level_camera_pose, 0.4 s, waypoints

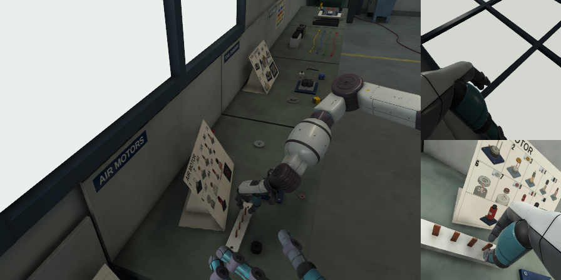R 126 948 857, -8 100 3, -83 -9 55, 8, tips 21 38 153, 23 79 155, 9 54 93. L 65 403 280, -51 -17 84, 75 39 53, 119, tips 21 14 152, 30 -130 154, 6 -130 154. Base. Camera 1003, -1 58 82, 100 2 0
R531737464492600503417491555008t500500500i500500500m500500500 L516601320449483584575539553119t500500500i500500500m500500500 B500500500

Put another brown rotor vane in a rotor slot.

R531737464492600503417491555000t500507500i501490500
